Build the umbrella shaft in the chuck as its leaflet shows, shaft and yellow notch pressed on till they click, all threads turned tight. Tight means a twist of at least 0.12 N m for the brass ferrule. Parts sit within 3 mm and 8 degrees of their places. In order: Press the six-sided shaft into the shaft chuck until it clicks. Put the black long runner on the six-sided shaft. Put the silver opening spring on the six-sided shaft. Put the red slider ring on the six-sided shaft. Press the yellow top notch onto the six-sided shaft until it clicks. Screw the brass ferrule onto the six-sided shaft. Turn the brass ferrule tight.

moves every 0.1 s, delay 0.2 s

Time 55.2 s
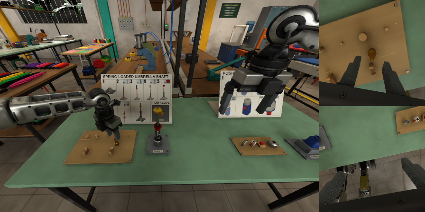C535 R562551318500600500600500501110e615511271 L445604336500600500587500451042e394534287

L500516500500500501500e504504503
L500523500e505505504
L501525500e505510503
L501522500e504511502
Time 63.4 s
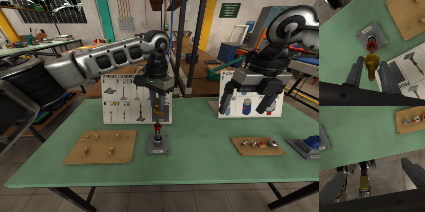C535 R562551318500600500600500501110e615511271 L497561337501600499427501568031e434520304

L500499500500447500500
L500500501500447500500
L500500501500446500500e499495499
L500500500500446500500
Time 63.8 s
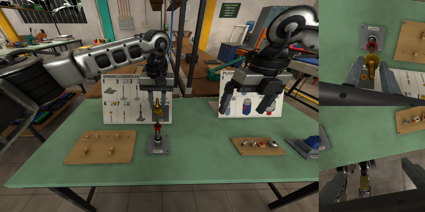C535 R562551318500600500600500501110e615511271 L497561337501600500400501499031e434519304

L500500499500447500500
L500500500500447500500
L500500501500446500500
L500500500500446500500
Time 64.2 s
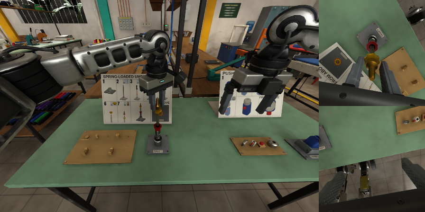C535 R562551318500600500600500501110e615511271 L497561337501600500431501428031e434517304

L500500500500447500500
L500500500500447500500
L500500500500446500500
L500500500500446500500
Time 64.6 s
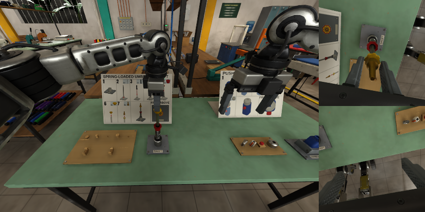C535 R562551318500600500600500501110e615511271 L497561337500600500494500400031e434516304

L500500500500447500500
L500500500500447500500
L500500500500447500500
L500500500500447500500e500492498
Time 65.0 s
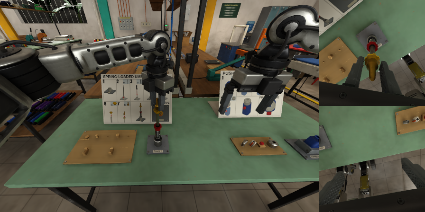C535 R562551318500600500600500501110e615511271 L497561337500600500568500427031e434515303

L500500500500446500500
L500500500500446501500
L500500500500447500500
L500500500500447500500
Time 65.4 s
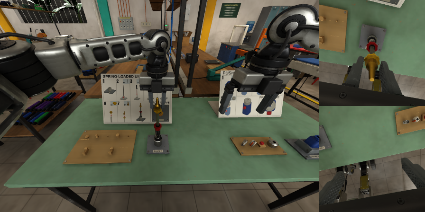C535 R562551318500600500600500501110e615511271 L497560337500600500600500508031e434512303

L499500500500446500500
L500500500500446500500
L500500499500447500500
L500500499500447500500
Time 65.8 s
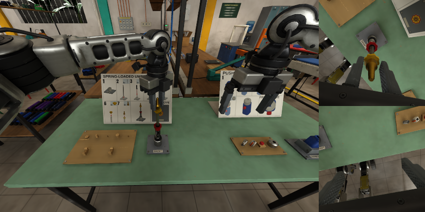C535 R562551318500600500600500501110e615511271 L497560337500600500564500577031e434510302

L500499500500450500500
L500500500500469500500
L500500500500489500500
hold
